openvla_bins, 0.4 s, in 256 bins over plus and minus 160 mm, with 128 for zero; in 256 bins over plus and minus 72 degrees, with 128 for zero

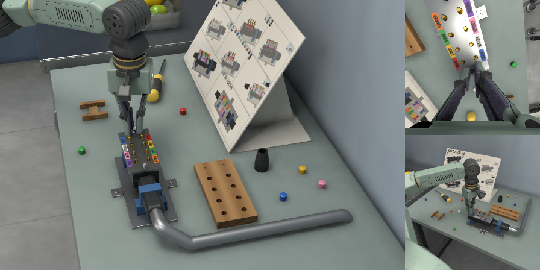R -142 -21 1399, -1 80 60, -100 -5 6, 8. Camera 905, 0 -80 -60

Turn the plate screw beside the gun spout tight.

131 129 126 128 196 178 38
